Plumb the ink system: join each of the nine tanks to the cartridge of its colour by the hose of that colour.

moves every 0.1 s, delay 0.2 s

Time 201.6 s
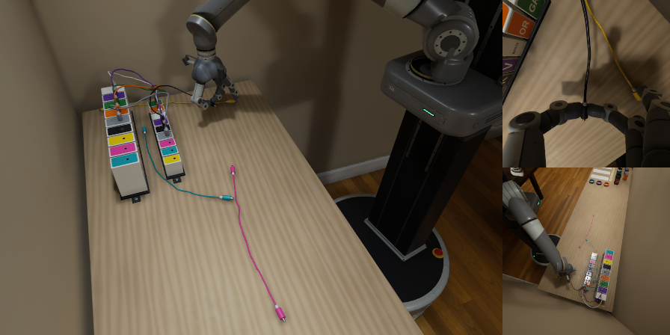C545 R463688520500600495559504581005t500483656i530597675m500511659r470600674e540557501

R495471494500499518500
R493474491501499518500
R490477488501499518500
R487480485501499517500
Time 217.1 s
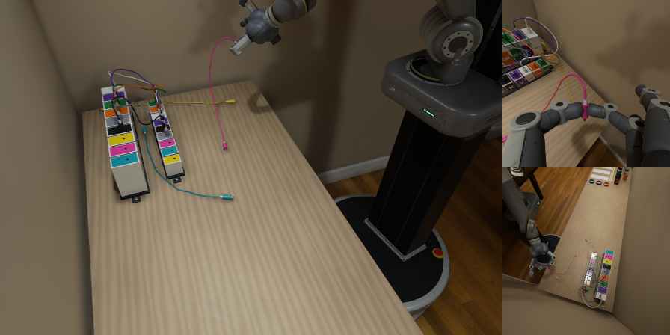C545 R485644536437566541545488589004t500483656i530594676m500511659r470596676e579516480

R481510475494503517500
R481510475494503517500
R482510476493503517500
R482510477493502517500
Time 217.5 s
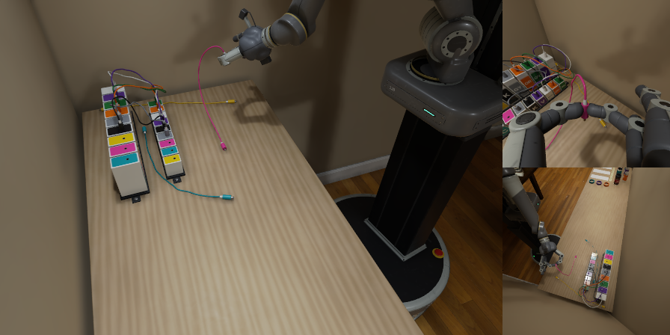C545 R477648525425552540551509585004t500483656i530594676m500511659r470596676e570521481

R482509478493501517500
R482509477493501517500
R482510476492501516500
R481511475492501516500
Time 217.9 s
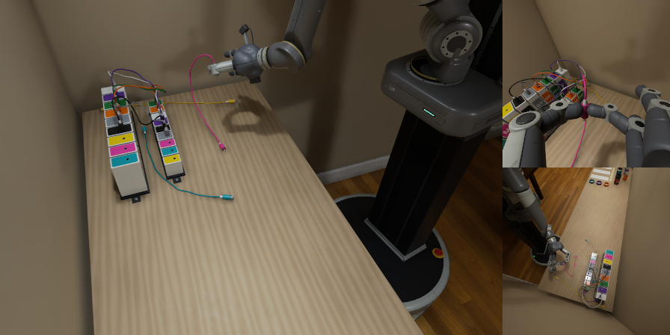C545 R469652515415537538549531581004t500483656i530594676m500511659r470596676e557531482

R479510474492501516500
R478511472492500516500t500519489m500467474r500499500
R475513468498499514500
R473514465506498511500
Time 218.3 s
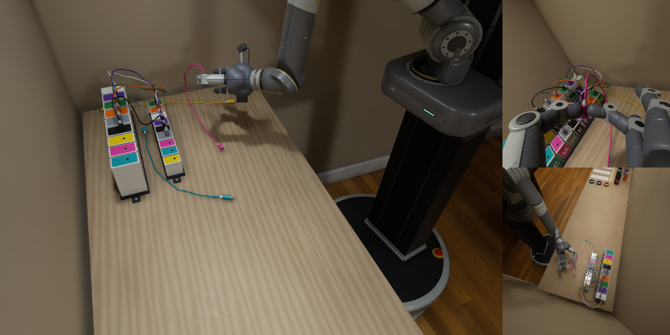C545 R461655505409522536542550576004t500483656i530594676m500511659r470596676e545544481

R474513466512498505500
R478511472516499500500
R483510478517499497500
R486510481517499494500
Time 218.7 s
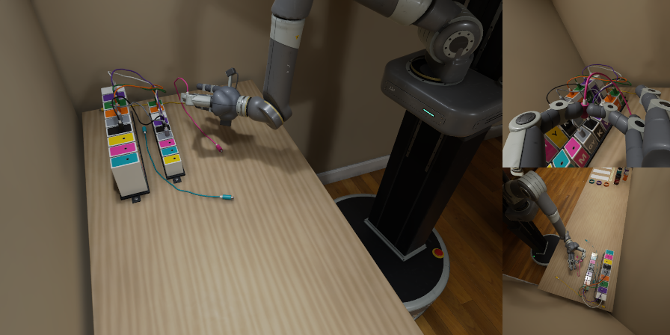C545 R448661488406505534533548581004t500483657i530594676m500511660r470594676e534560474

R486512482516499493500
R486514482516499494500
R486520482517499494500
R486523482516499494500
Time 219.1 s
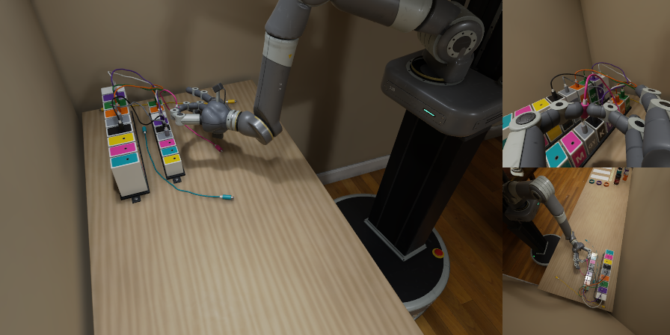C545 R442666481406504534534526590004t500483657i530594676m500511660r470594676e531568465

R488522485510499495500
R491519489505500497500
R494514492
R497511494
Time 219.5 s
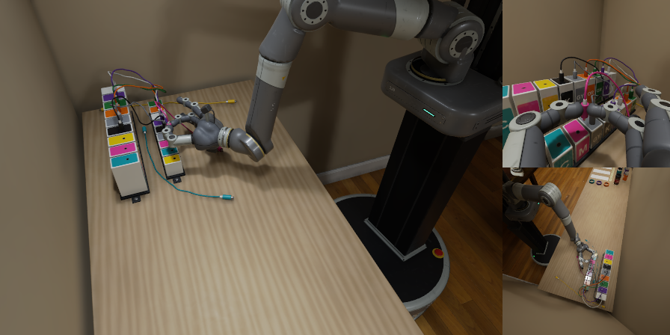C545 R436676473406504534534502594004t500483657i530594676m500511660r470594676e529578458

R499505497
hold
hold
hold
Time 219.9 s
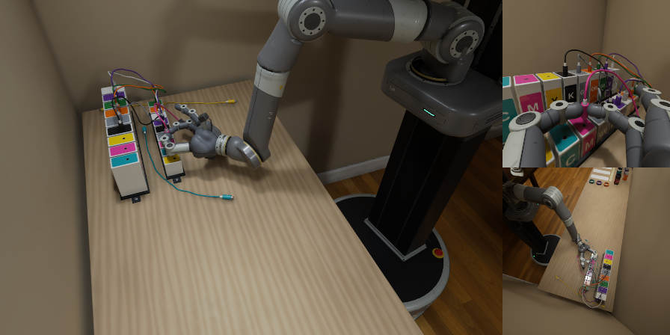C545 R434680471406504534534501594004t500483657i530594676m500511660r470594676e528583456

hold
hold
hold
R500503500501500501500
R500506501
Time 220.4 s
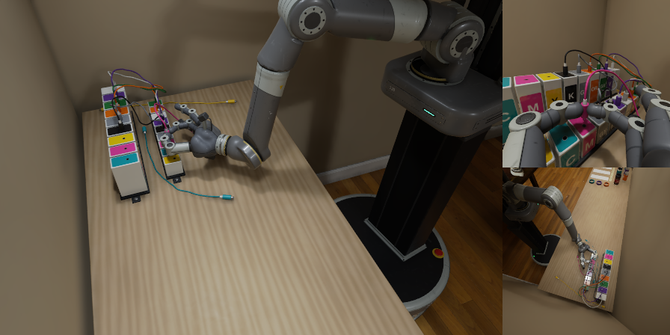C545 R435680471406504534534501594004t500483657i530594676m500511660r470594676e528583456

R501507500
R501505500
R500505500
R499506500
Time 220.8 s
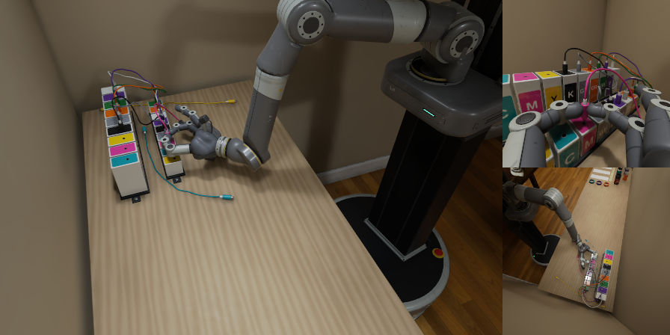C545 R435682471406503534534501594004t500483657i530594676m500511660r470594676e528586456

R500507500
R500509500
R500513500m500467472
R501517500
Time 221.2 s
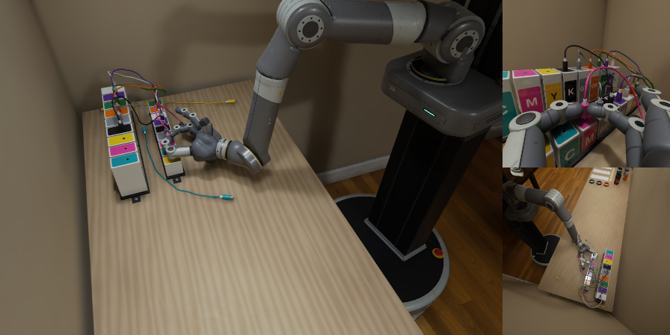C545 R435684471406502534534501594004t500483657i530594676m500511660r470594676e527588455

R501520500t500520487m500468475
R500520500
R500521501
R500519501
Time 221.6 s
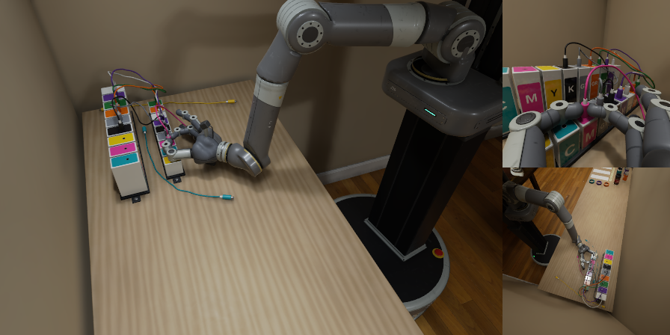C545 R435686471406502534534501594004t500483657i530594676m500511659r470594676e527591455

R500511501
R500504501
R500502501
hold
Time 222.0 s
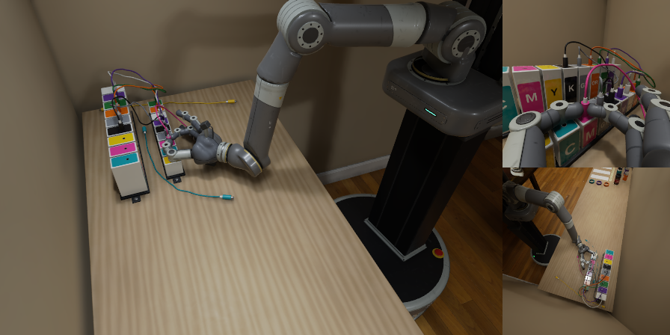C545 R435686471406502534534501594004t500483657i530594676m500511659r470594676e527591455

hold
Rt500510494m500482489
R500502501t500500499m500499500
Rt500498500m500501500
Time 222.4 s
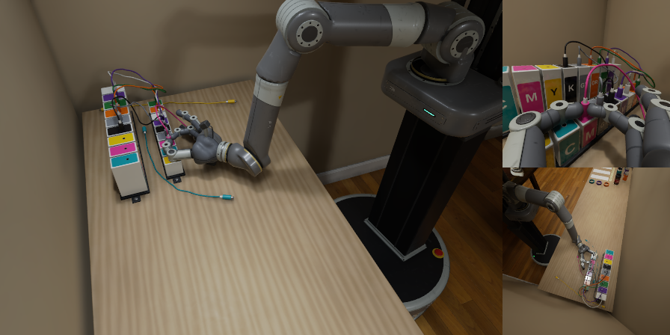C545 R435686471406503534534501594004t500483657i530594676m500511660r470594676e527590455

Rt500498500m500502500
R499501500t500497500m500503500
R499500500t500492500i500509496m500510500r500509496
R499499500t500484501i500517491m500518500r500516491
R501499499t500483501i500517490m500513500r500517490
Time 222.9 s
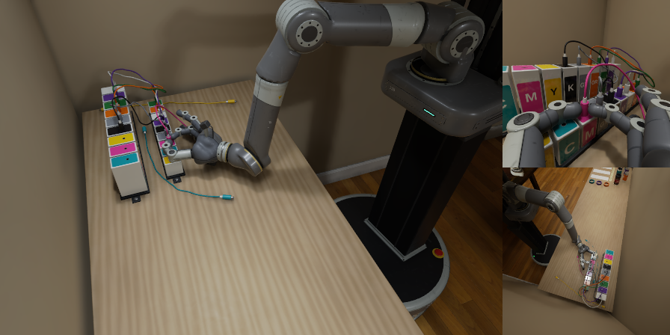C545 R435686471406503534534501594010t500480657i530594676m500513660r470594676e527590455

R508498495t500489501i500516489r500516490
R514496488499500499500t500500501i500514489r500511492
R517491481494500495500t500504500i500511492r500510493
R517488477489500492500i500507495r500507494
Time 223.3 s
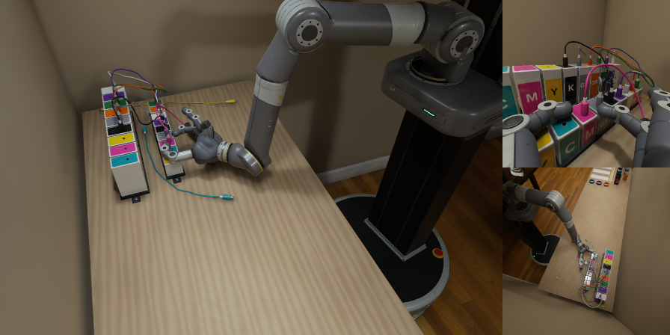C545 R436686470406503534534501594040t500465657i530613666m500528660r470613666e527589455

R515487475487500490500r500505496
R514488477486501489500
R514488479486501488500r500504496
R514487481486499488500r500503497e515460516
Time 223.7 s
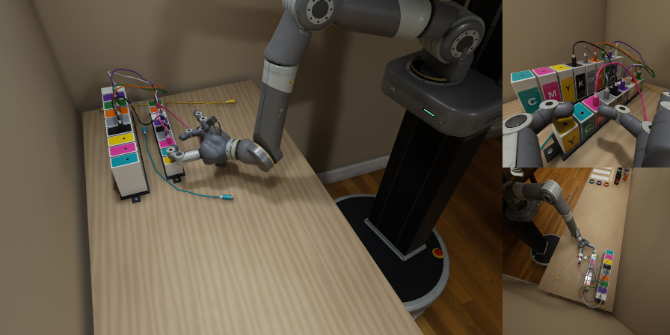C545 R443681460407518532535510593037t500468657i530625657m500529660r470622660e531575453

R512487485488496488500i500501499r500503497e515461522
R510488490489493487500
R510489494491491487500
R512488496492490487500
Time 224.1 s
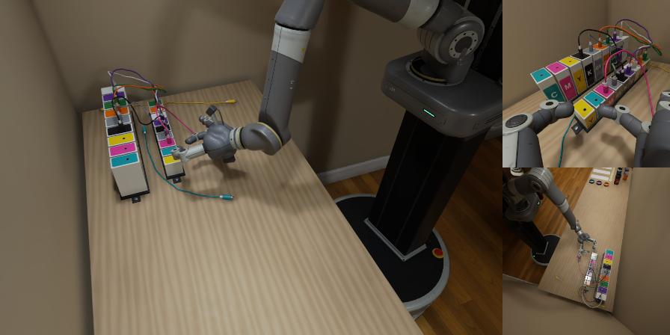C545 R450676452412540525536522591037t500469658i530624658m500529660r470622659e537557460

R512488497493488487500
R513489498493487488500
R514492498494487488500
R514495496494487487500
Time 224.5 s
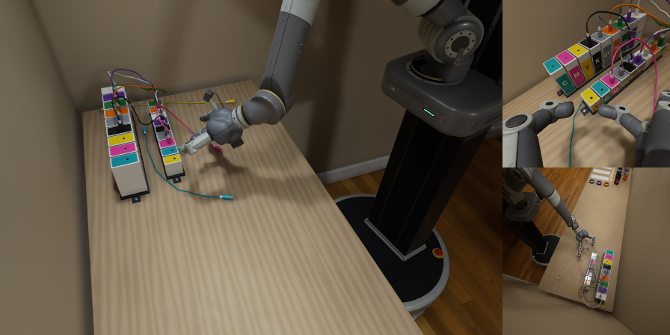C545 R455672448419558507527527592037t500469658i530624658m500529660r470622659e545543471

R513499493494487487500
R513502492494488487500
R512506491494489486500
R511508489495490485500
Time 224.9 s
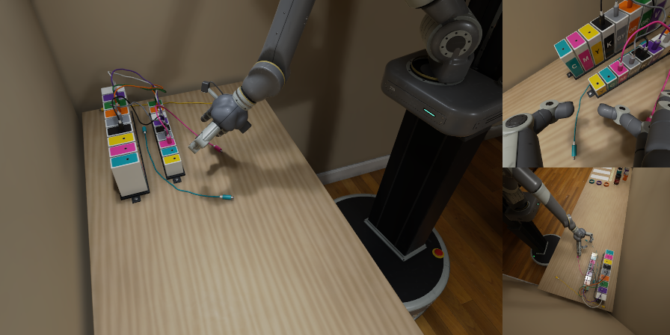C545 R462670446431572487515532594037t500469658i530624658m500529660r470622659e552535482

R510510488497492485500
R509511488500493484500
R509511488503494484500
R508511488505495485500
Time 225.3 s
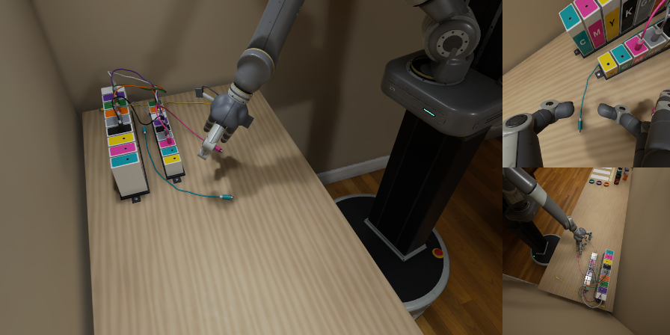C545 R468673441451583473509535593037t500469658i530624658m500529660r470622659e553536487

R508511488507496485500
R507511489509497485500
R506512489510497485500
R506513489511497485500
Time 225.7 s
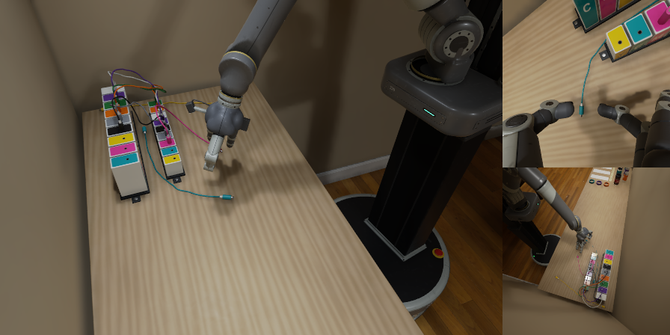C545 R472678436474594476509527596037t500469658i530624658m500529660r470622659e550537471

R507515489511497485500
R508517488511498486500
R509521488508499490500
R509523489504499495500
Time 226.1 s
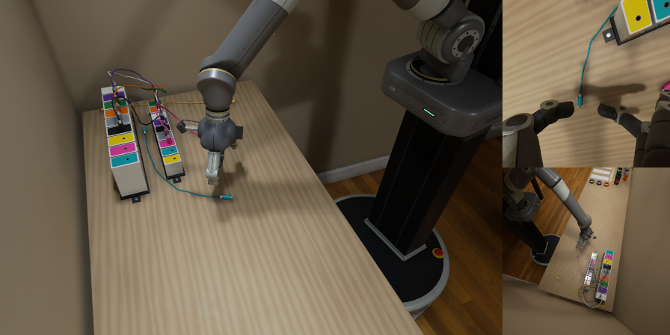C545 R475683432494599489509512599037t500469658i530624658m500529660r470622659e546545453

R507519492502500498500
R505513495
R503507497500500500500
hold
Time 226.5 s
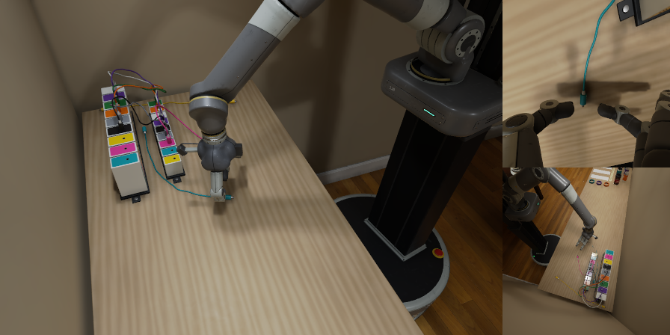C545 R480693427507600499508500600037t500469658i530624658m500529660r470622659e543555445

hold
hold
R500508500t500504500m500496500r500503497
R500517500500501500500t500505500m500495500
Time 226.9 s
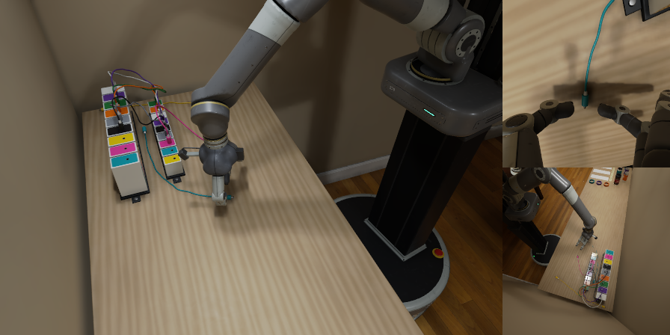C545 R480695426507600499508500600037t500469658i530624658m500529660r470622659e543555444

R500519500m500495500
R500514499t500503500m500495500r500503497e494509503
R500509500t500503500m500495500e496506503
R499505500t500503500m500495500
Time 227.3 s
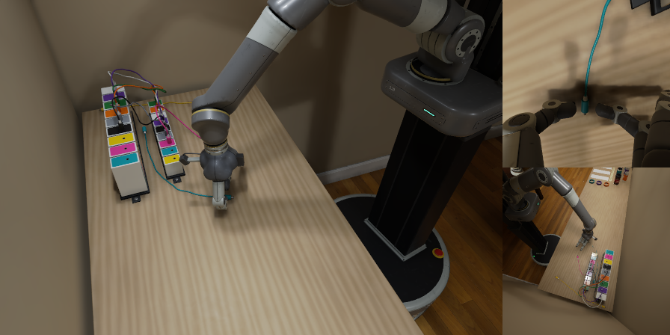C545 R480701426507600499509500600029t500472658i530624658m500524660r470622660e541559443

Rt500503500m500495500
R501502499t500503500m500495500
R501502500t500504500m500495500
Rt500504500m500496500
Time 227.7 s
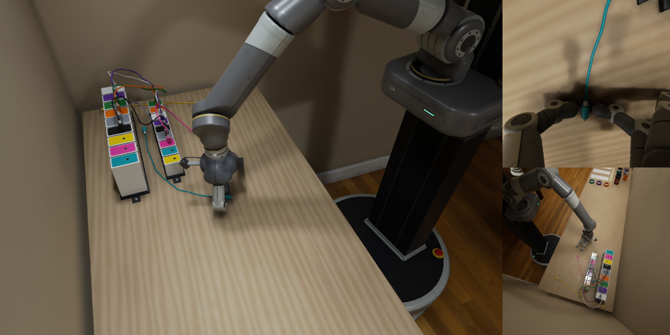C545 R480703426507600499509500600020t500476658i530624658m500519660r470621660e540561444

Rt500504500m500496500
R500502501t500504501m500496501
R500503501t500499500i500501499m500500501
R501502501t500507496i500499501m500488493r500502498
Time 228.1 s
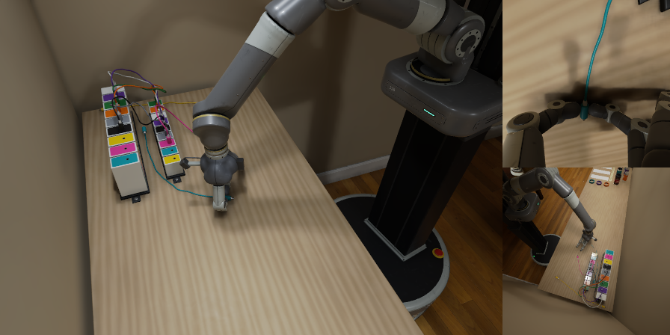C545 R480703426507600499509500600011t500479657i530624658m500514660r470621660e540561444

R501498500t500515491i500496504m500476483r500498501
R500490500t500521487i500492506m500469476r500495504
R500477500i500491507r500494505
R500471500t500521488i500492506m500469477r500495503
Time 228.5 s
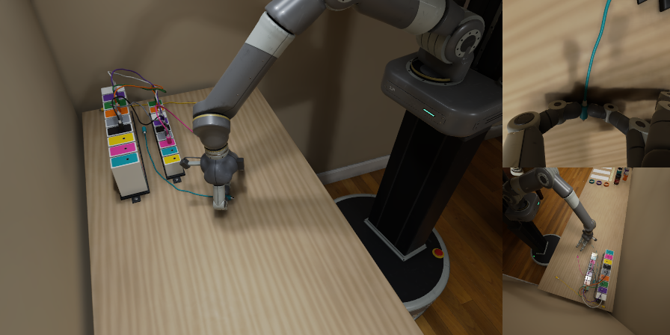C545 R480703426507600500509500600006t500481657i530622659m500511659r470619662e540561444

R501481500i500492505r500496502
R500494500i500492505r500496502
Rt500520487i500492505m500468476r500492505
Ri500492505r500492505
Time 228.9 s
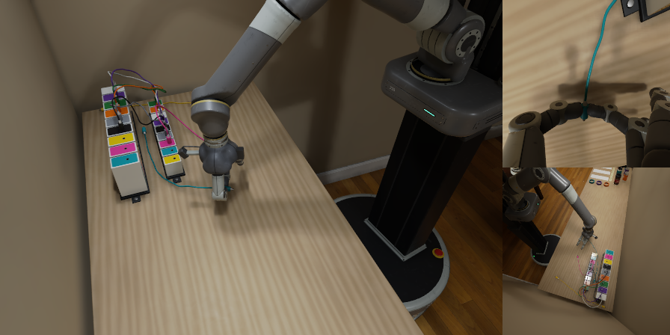C545 R480693426506600499509500600005t500483657i530611668m500511659r470610669e543555445

Ri500492504r500492504
R501497500
R501482499i500496502r500497501
R502465497499500501500i500496502r500496502
